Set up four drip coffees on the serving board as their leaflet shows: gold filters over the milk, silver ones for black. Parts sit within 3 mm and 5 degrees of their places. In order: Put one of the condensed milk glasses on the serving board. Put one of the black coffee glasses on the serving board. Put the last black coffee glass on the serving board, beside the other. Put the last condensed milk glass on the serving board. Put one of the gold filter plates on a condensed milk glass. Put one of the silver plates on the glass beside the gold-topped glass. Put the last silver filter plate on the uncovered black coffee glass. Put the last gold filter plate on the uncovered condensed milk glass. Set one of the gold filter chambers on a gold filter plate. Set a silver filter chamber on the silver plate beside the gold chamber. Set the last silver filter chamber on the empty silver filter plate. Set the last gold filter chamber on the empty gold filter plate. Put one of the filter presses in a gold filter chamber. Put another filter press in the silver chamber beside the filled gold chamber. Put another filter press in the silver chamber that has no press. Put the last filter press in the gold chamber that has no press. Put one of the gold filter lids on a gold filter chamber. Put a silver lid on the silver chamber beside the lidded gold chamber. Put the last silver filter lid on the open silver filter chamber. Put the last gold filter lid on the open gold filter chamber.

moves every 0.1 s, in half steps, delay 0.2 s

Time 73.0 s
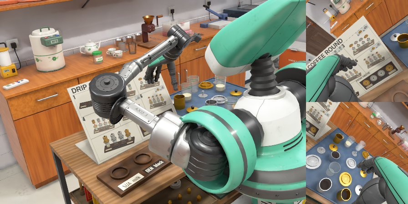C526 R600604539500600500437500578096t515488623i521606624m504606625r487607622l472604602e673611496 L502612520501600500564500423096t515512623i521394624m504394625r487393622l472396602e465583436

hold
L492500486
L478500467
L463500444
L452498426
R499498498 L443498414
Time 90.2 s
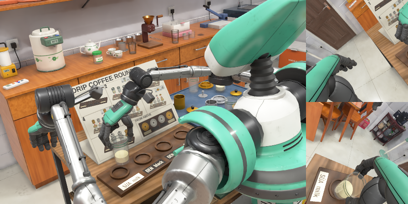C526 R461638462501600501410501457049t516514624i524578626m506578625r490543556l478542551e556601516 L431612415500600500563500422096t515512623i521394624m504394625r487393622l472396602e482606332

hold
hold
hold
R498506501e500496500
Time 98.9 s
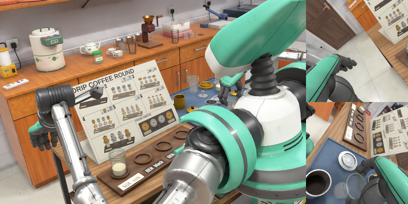C526 R573651553499600501410500456049t515512624i524576625m507576625r490540560l479540554e660603516 L432612415500600500563500422096t515512623i521394624m504394625r487393622l472396602e482606332

R441452454
R422466439500496500500t502520497r499501499l500501499
R415476433500494500500e460498536
R412486431498494501500e450500537
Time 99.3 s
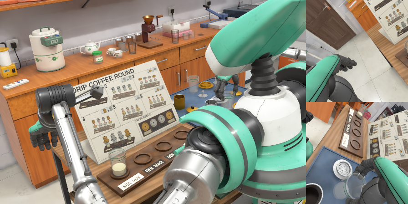C526 R566641548500600501411501455049t515512624i524576625m506576625r490541557l479541552e657603518 L432611415500600500563500422096t515512623i521394624m504394625r487393622l472396602e482606332

R412490431500494500500r500502499e444502539
R412496429500494500500e438502538
R412496431501494502500
R412498429499494502500
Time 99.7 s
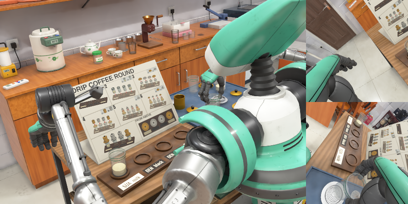C526 R548638533501600501413501451049t516512624i524576625m506576625r490542556l478542551e647603526 L432611415500600500563500422096t515512623i521394624m504394625r487393622l472396602e482606332

R412500429499494502500
R410498432501494502500
R410498432501494502500e405494523
R412498431500494500500e405490516
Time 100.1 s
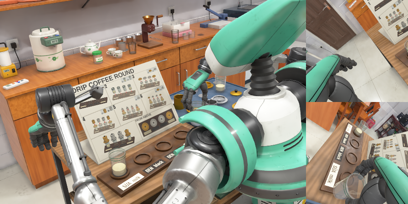C526 R529637519501600500415501447049t516512624i524576625m506576625r490543556l478542551e631604534 L432612415500600500563500422096t515512623i521394624m504394625r487393622l472396602e483606332

R412498431500494500500e396492508
R412498431501494502500e396494500
R412500431501494502500e398494493
R412500431501494502500e398492485
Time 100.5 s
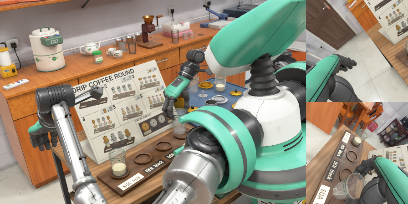C526 R510637504501600500418501443049t516512624i524576625m506576625r490543556l478542551e609603538 L432612415500600500563500422096t515512623i521394624m504394625r487393622l472396602e482606332

R412502431501494502500e400494478
R416506436e407496472
R426510444501498502500e419498469
R442512456501498502500e439502474
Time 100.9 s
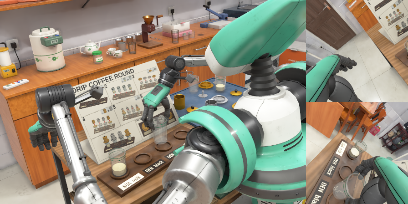C526 R492638490501600501420501440049t516512624i524576625m506576625r490543556l478542551e587601535 L432612415500600500563500422096t515512623i521394624m504394625r487393622l472396602e482606332

R458516468e457504479
R477512486
hold
hold
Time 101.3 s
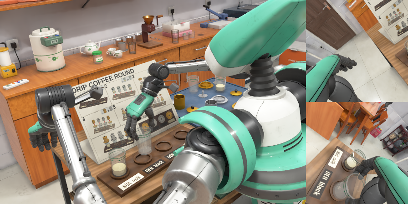C526 R479641480501600501421502438049t516512624i524576625m506576625r490543556l478542551e573601529 L432612414500600500563500422096t515512623i521394624m504394625r487393622l472396602e482606333

hold
hold
hold
R498508501
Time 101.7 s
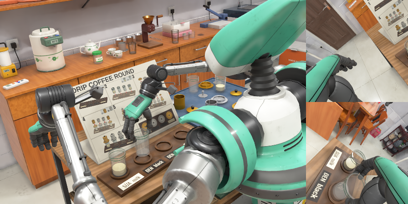C526 R478641479500600501421501439049t516512624i524576625m506576625r490543556l478542551e572601529 L432612415500600500563500422096t515512623i521394624m504394625r487393622l472396602e482606332

R498518501
R498524501
R498522501
R498518501t500520497m500490497
R501516502
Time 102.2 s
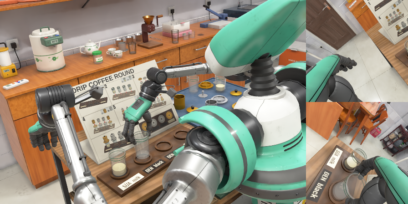C526 R477644479500600501421501439049t516512624i524576625m506576625r490543556l478542551e572603529 L432612415500600500563500422096t515512623i521394624m504394625r487393622l472396602e482606332

R501512502
R500508500t500515498i499492499m500492498
Rt500505500i500497500m500497500
Rt501500500i500501500m500501500
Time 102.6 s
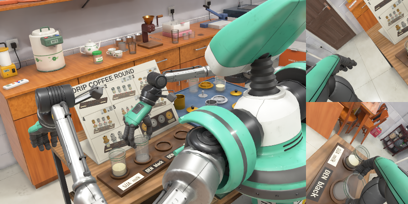C526 R477648480500600501421501439049t515511624i524576625m506576625r490543556l478542551e572605529 L432612415500600500563500422096t515512623i521394624m504394625r487393622l472396602e482606332

Rt500499500i500502500m500502500
Rt500499500i500502500m500502500
Rt500498500i500502500m500502500
Rt500495500i500507500m500507500r500499501l500499501
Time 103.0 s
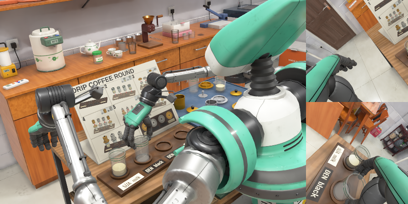C526 R477649480500600501421501439053t516509624i524578625m506577625r490543556l478542551e572605529 L432612415500600500563500422096t515512623i521394624m504394625r487393622l472396602e482606332

Rt500493500i500509500m500510500r500499502
Rt500497500r500498506l501498505
Rt500501500r500499504l501499504
Rm500501500r500499507l501498504
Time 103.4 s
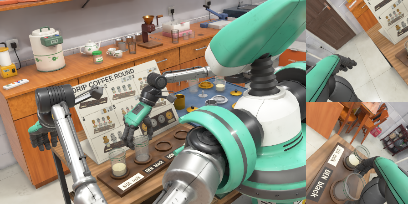C526 R477649480500600501421501439065t515505624i524584625m506585625r490542557l478541552e572605529 L432612415500600500563500422096t515512623i521394624m504394625r487393622l472396602e482606332

Rl500500504
Rr500499503
Rr500500502l500500502
Rr500500501
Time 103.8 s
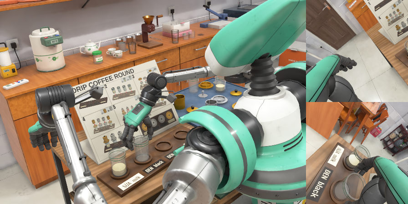C526 R477649480500600501421501439067t516505624i524587625m506588625r490540564l479539557e572605529 L432612415500600500563500422096t515512623i521394624m504394625r487393622l472396602e482606332

R502496499
R502474499
R506450507
R527448530500508500500e532472516
R551460556500516500500t499498500i500503500m500502500e564478530
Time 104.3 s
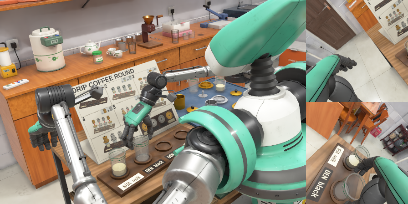C526 R477647480500600501421501439067t516505624i524587625m506588625r490540566l478539559e572605529 L432612415500600500563500422096t515512623i521394624m504394625r487393622l472396602e482606332

R567476577498522501500e589488535
R574488585498526501500t500498500m500502500e598494533
R576496587499530498500
R576498587499532498500t500499500
